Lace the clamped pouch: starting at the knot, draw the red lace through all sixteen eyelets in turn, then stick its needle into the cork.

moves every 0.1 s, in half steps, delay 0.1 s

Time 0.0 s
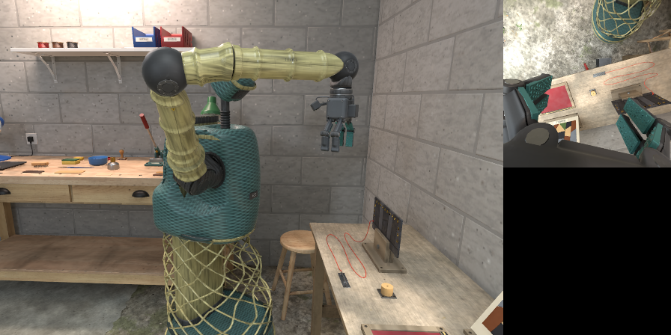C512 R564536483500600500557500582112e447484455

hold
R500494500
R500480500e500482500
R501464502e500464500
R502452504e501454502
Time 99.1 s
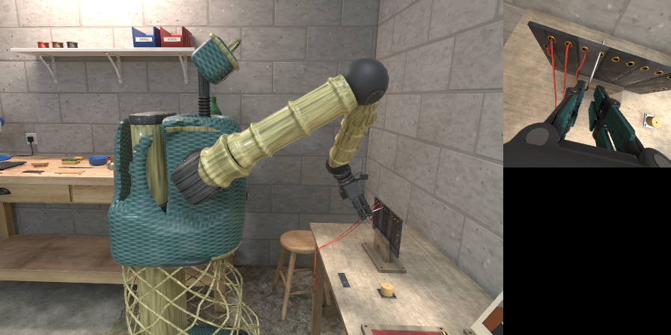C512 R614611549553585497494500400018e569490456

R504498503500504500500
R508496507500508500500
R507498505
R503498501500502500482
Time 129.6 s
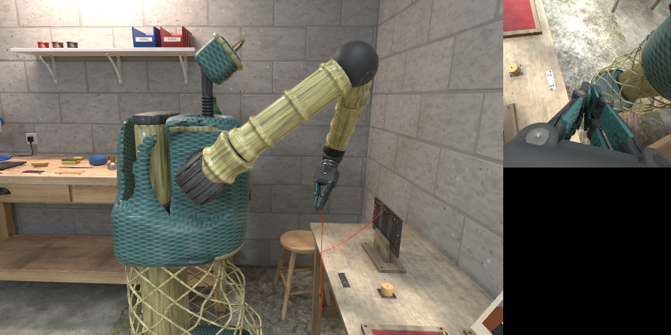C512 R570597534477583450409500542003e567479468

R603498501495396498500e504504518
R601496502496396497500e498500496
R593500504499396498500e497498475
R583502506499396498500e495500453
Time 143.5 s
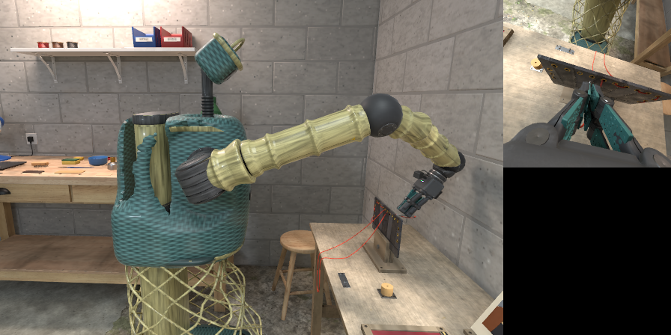C512 R644601529441581504506499600003e584511466

R496498502499500498500
R493498504
R490498503
R490498503499500503500
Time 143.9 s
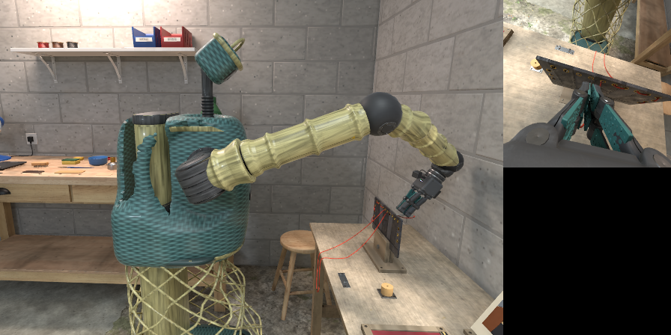C512 R643600530442581504506500600003e584510465

R489500501501500506500e505510496
R489502501501500511500e507518496
R489502501501500515500e510526502
R489504501500500518500
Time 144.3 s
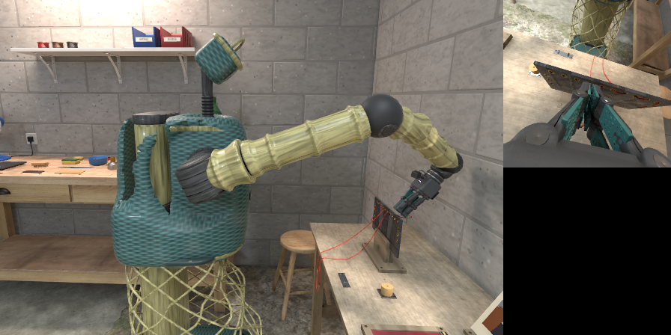C512 R641601530436577504506500600003e585513465

R489504501502500521500
R487502502501500524500
R487504500501500524500
R491502500502500517500
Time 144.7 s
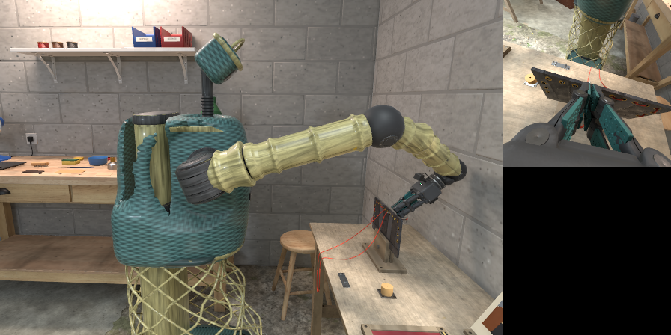C512 R638601530424565505506500600003e587520467

hold
hold
hold
R501500502500500500512
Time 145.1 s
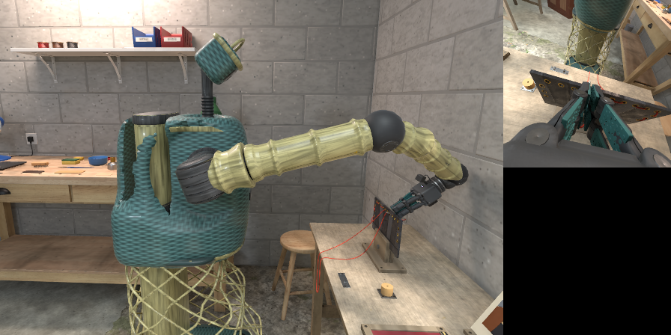C512 R638601530422563505506500600003e588522467

hold
R500500500
hold
hold
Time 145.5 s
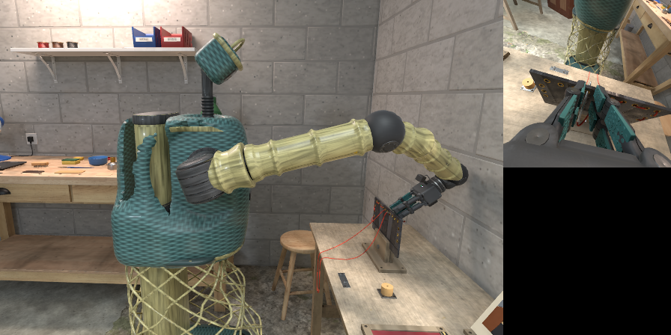C512 R638602530422562505506500600018e588522468

R508498498497500495500
R520498499498500487500
R533506499498500477500
R543518497498498468500
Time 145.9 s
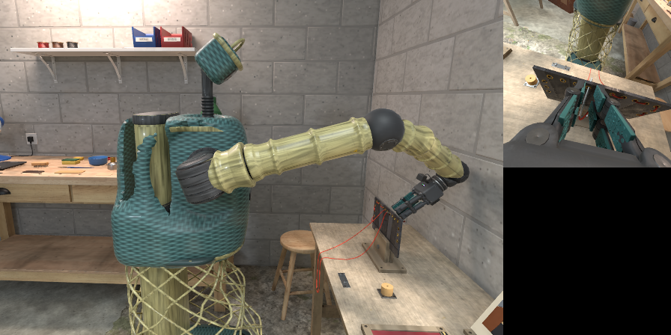C512 R642602530428570504506501600018e587520469

R541528498499498465500
R535532499499500467500
R518530500499500476500e495486489
R500528500498500487500e499498489
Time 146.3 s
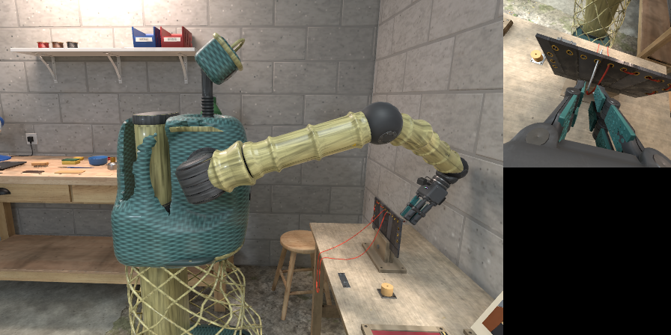C512 R650608529446584503505500600018e586516468

R496520500
hold
hold
R498498501
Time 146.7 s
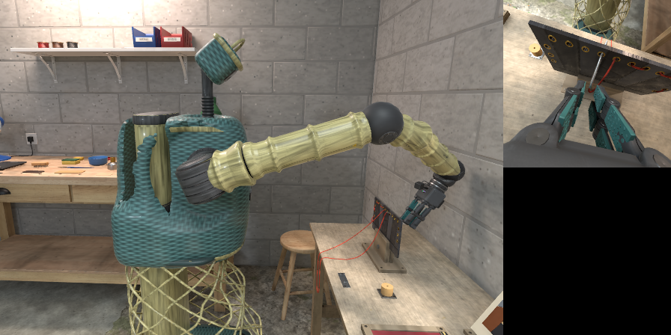C512 R649611529447585502506501600018e586516467

hold
R500500500500502500500
R499500498502506499500
R496498497502508499482
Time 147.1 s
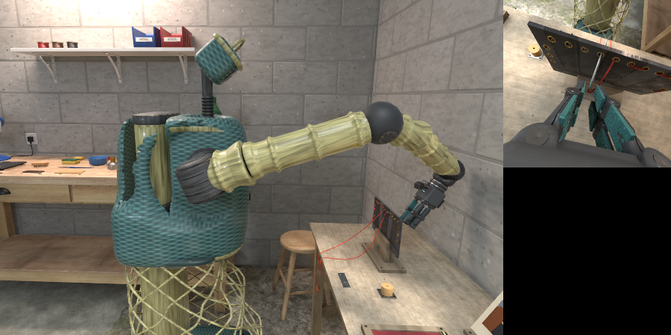C512 R649611529447585504508500600018e586516466

hold
hold
R501500502
R501496502500498496500
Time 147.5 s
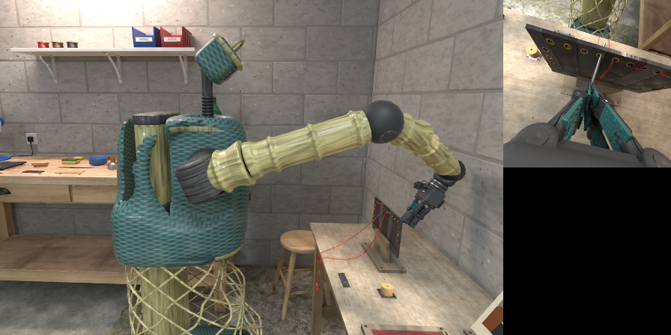C512 R649611529448585505510500600003e586515466

R499486503498498479500
R495474503496498464500
R484466503497498457500
R477468502498498459500
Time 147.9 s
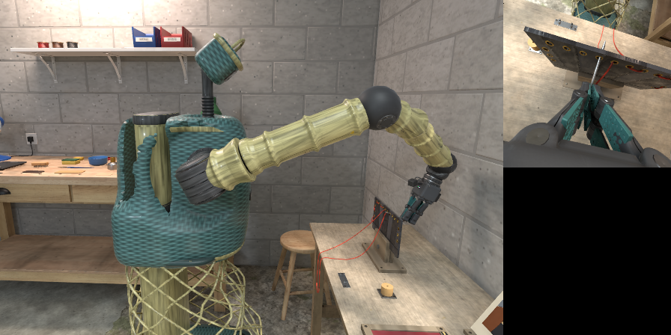C512 R647606529468595502508500600003e579500463

R470474503497498462500e450414480
R468482502498498468500e453426485
R468488502499498476500
R474492502499498485500
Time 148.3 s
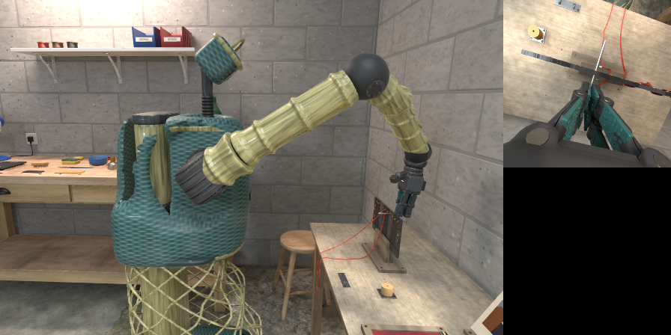C512 R641602530493600501506500600003e569484460

R485496501
R494500501
hold
R500500500500500500512
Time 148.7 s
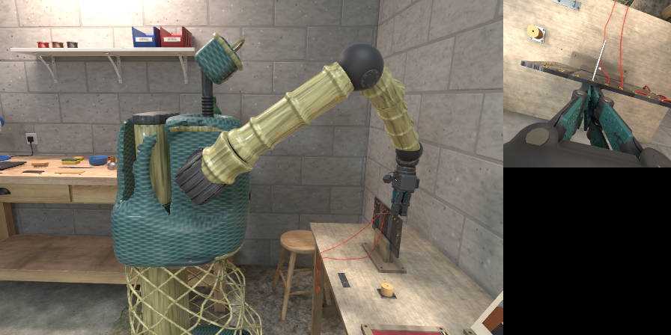C512 R639602530495600500506500600003e567481460

hold
hold
hold
R503492501
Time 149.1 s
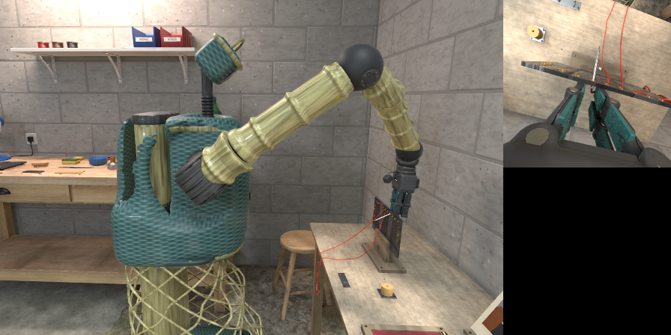C512 R639602530496600500506500600018e567481460

R507470501
R500454500
R474458502500500504500e481480485
R444470503501500506500e477476480
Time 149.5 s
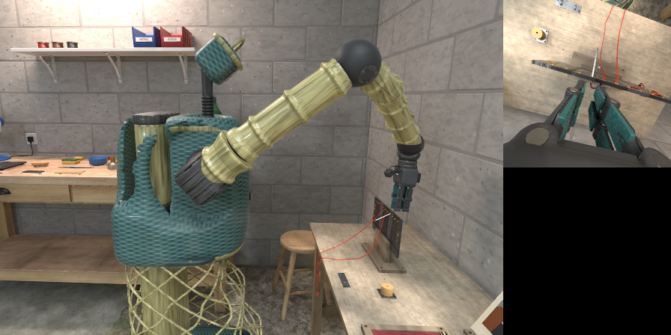C512 R637594530494600500506500600018e564478458

R419486504500500509500e472472480
R418504505501500511500
R448526503
R482542500500500504500
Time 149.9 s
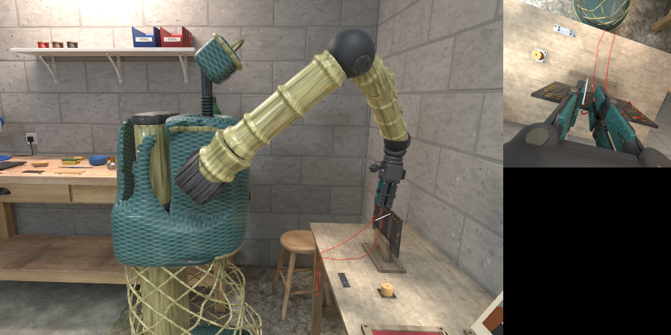C512 R622595531489599501506500600018e560473455

R503546501
R507536501
R504516500
hold
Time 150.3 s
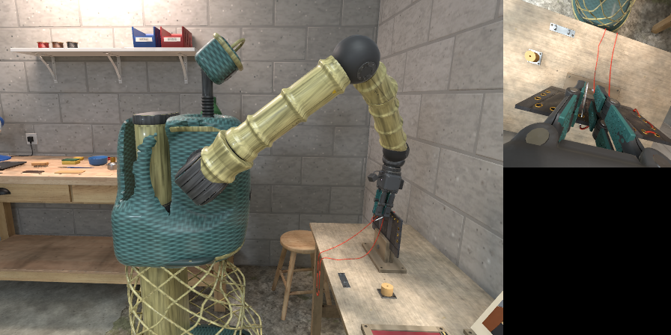C512 R623602531488599501506500600018e563477457

R500500500
hold
hold
R503500501500500500490
R505498502
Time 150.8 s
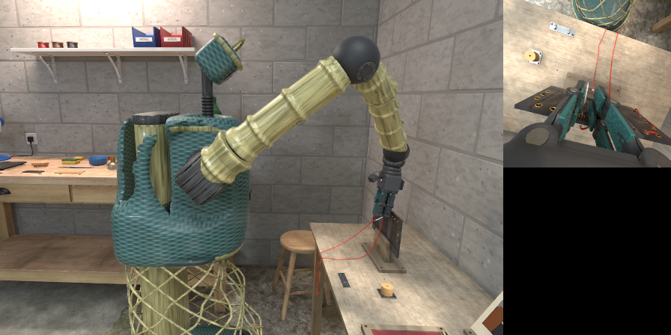C512 R623602531488599501506500600018e563477457

R505498502
R503500501500500500494
hold
R500500500
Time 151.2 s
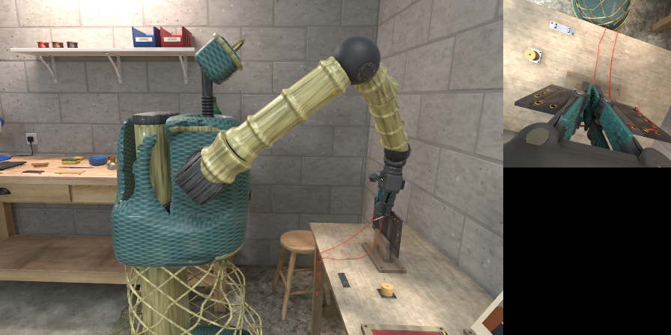C512 R624602531488599501506500600003e563477457

hold
R500500500499500503500
R496500500500500509500e511516490
R489500501501500515500
R476500501502500523500
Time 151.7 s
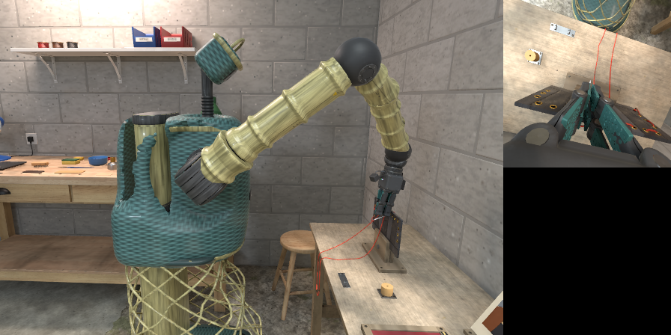C512 R623602531483599501506500600003e565480456

R460500500501494529500
R434494483496460533500e518528487
R416484465492426535500e514522491
R423484455489408532500e509512509
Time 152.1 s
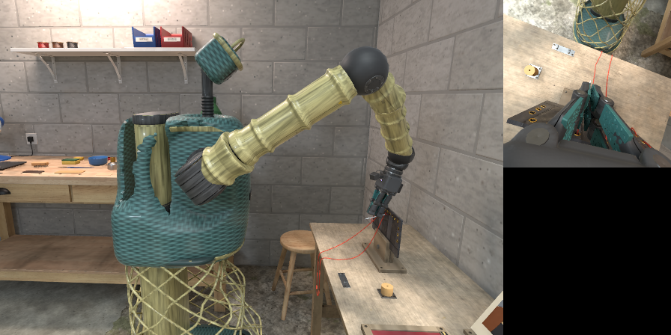C512 R612602528463593494485501599003e568485453

R441486456488400526500e506502526
R460490459486396518500e501492530
R475494463486396511500e495484531
R490496469488394508500e490478525
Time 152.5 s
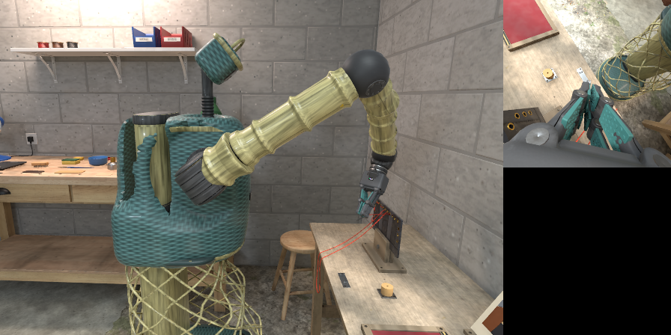C512 R600599519467584457421501562003e568484458

R503496479493394504500e485474514
R516498492496394500500e483476502
R525498506497394499500e482478491
R532498516499394498500e480482477
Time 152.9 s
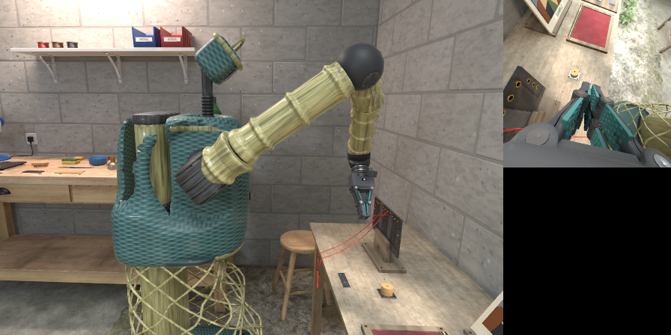C512 R602599515507581441401499487003e565479458

R535500521502392499500e479486457
R533504526503392501500e480496436
R530506530505394502500e482506422
R530508530505402502500e482514413
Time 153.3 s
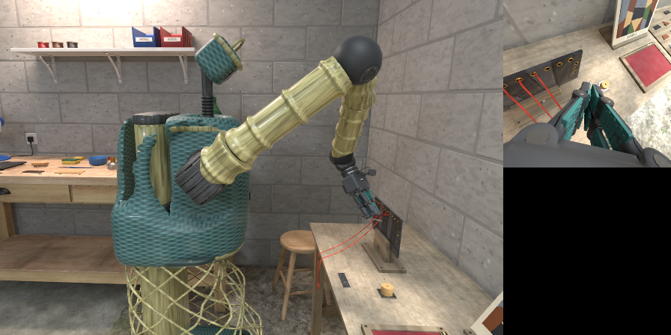C512 R609600520546581464441498420003e561478446

R529506528505412502500e485522414
R531504518503438501500e491522436
R531500509503468501500e495516462
R521498506502486499500
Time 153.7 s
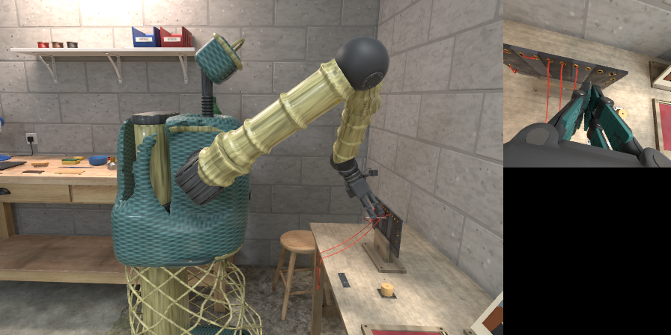C512 R616601524556582494491499400003e560482433

hold
hold
hold
hold
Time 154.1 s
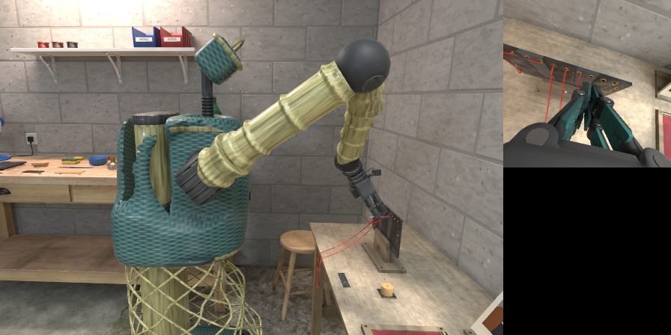C512 R618601525557582497494500400003e559483433

hold
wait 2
R503500501
R505500502499500498500
R510500502500500496500
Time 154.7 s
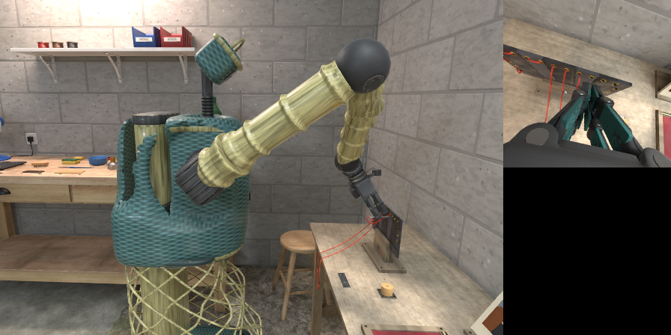C512 R618601525557582497494500400003e560483433

R512500501501500493500
R511502499500500491500
R511502499498500487500
R511504499498500483500
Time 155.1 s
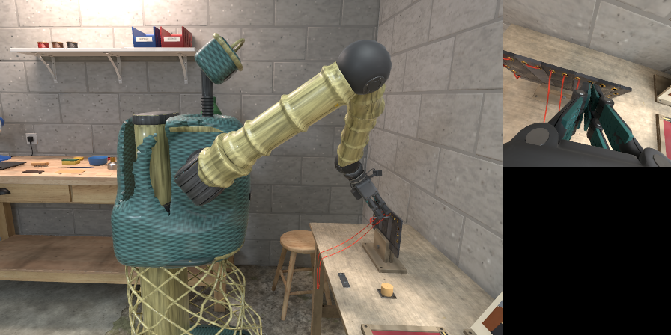C512 R621601524563578496494500400003e561483434

R511504499499500480500
R511504499498500479500
R512502501498500477500
R510500502498500479500e518518509
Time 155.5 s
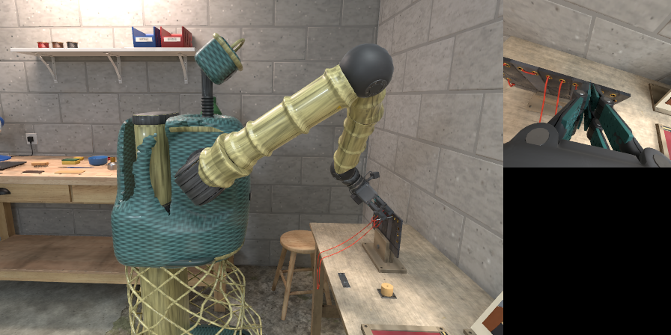C512 R624602524574567496494500400003e563485437

R504500503500500487500e512514503
hold
hold
R500500500
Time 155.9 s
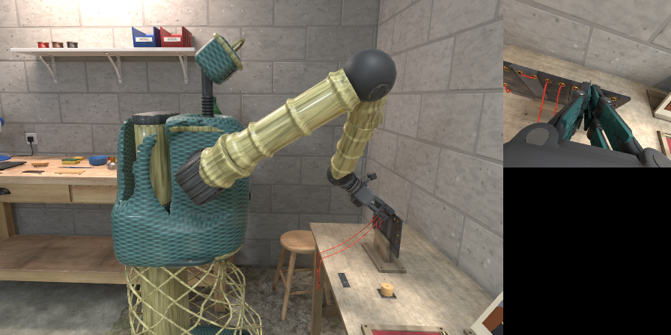C512 R624602525578562496494500400003e565487437

hold
hold
R502500499
hold
hold
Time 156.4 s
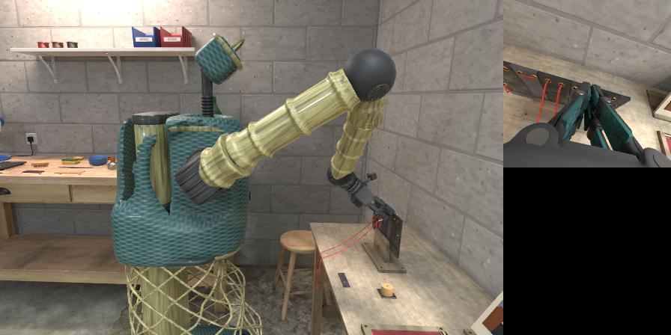C512 R624602524578562496495500400003e565487437

R500500500500500500512
hold
hold
hold
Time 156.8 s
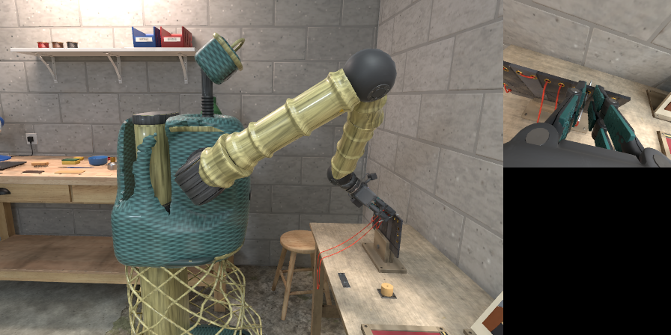C512 R624602524578562496495500400018e565487437

hold
R492498502501500506500
R480496501500500513500
R465504501500500522500
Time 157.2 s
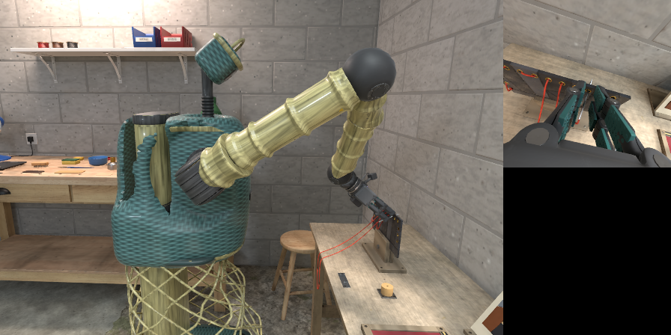C512 R622602524575566496494500400018e563486437

R453516503502500532500e488490488
R457526503502502537500e493500486
R465532501501502535500
R480532501502500521500
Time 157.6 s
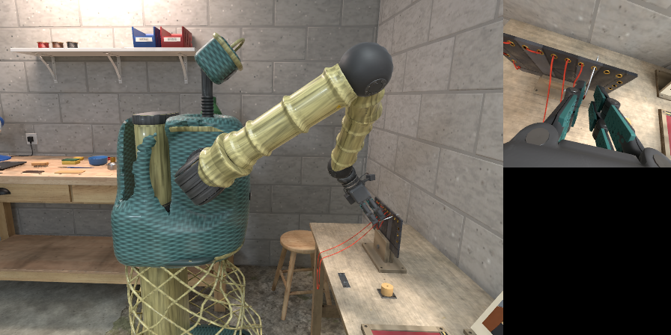C512 R613607525556582496493500400018e562485435

R498528501500498509500
R504518500500500504500
hold
hold
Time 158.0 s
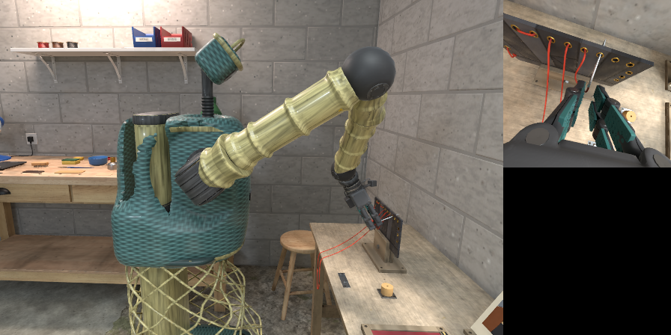C512 R613611525553585497494500400018e563487435

hold
hold
R504500503500504500500
R504500505500506500500
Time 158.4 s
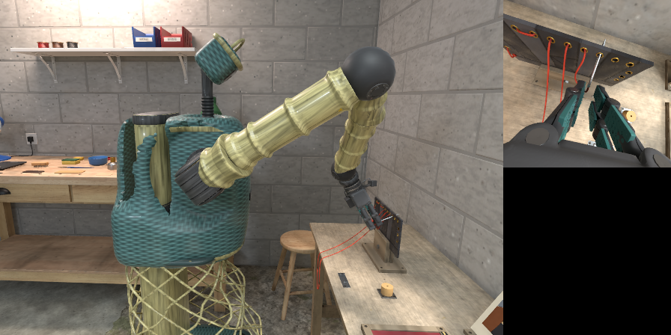C512 R614611525553585496492500400018e564486436

R503500505500504500500
R501500502500502500482
hold
hold
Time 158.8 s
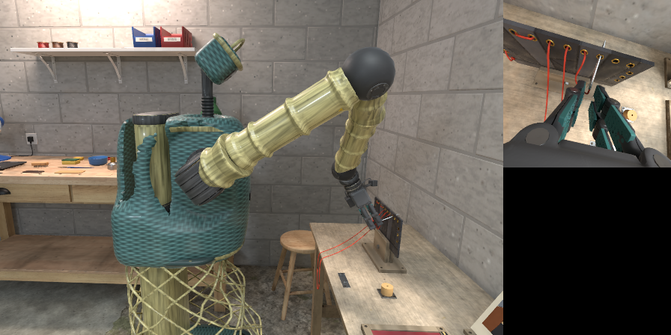C512 R614611525553585495490500400004e564486437

hold
R500498500501500502500
R500488500501498515500e492498484
R502478499502498532500e489498472
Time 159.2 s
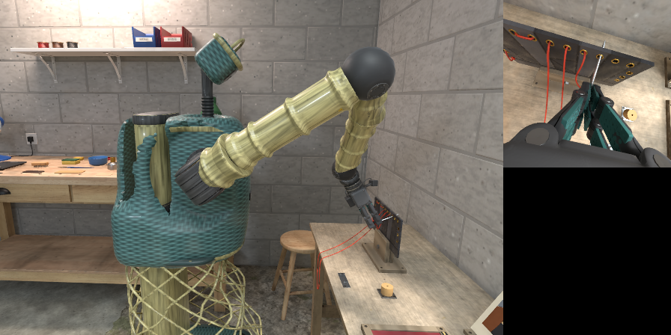C512 R614610525548587495491500400003e563486435

R510472497502498541500e492508466
R519470498503496543500e501524466
R528476498504496540500e511536472
R532480498503498534500e519540484
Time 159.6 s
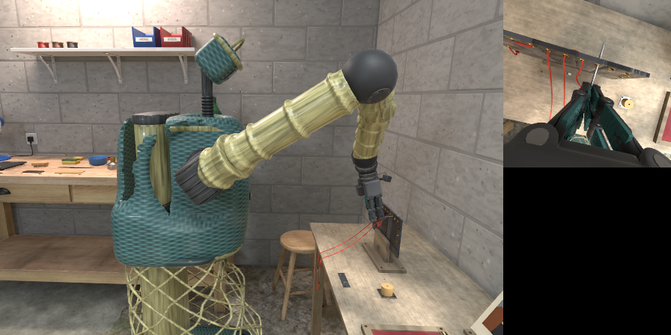C512 R617604525520598498493500400003e563490429

R530486499502498528500
R526492498501498520500
R518498500
hold
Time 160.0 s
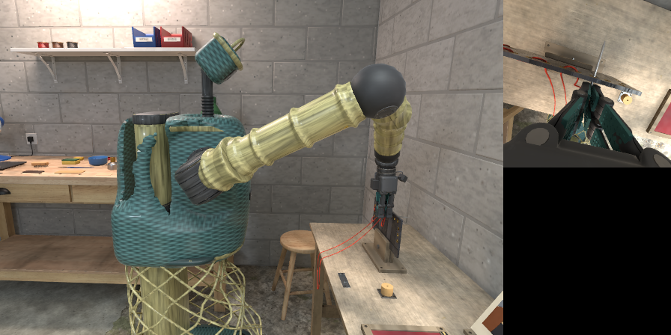C512 R623602524504600500494500400003e567497428

R503498501
R500498500500500500512
hold
R500500500
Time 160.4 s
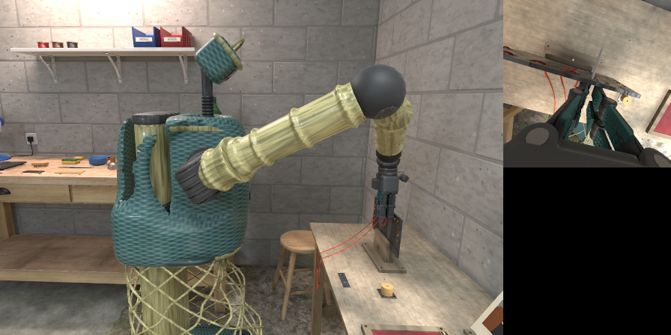C512 R623602524504600500494500400018e567497428

hold
R498496501
R494476501
R494458501
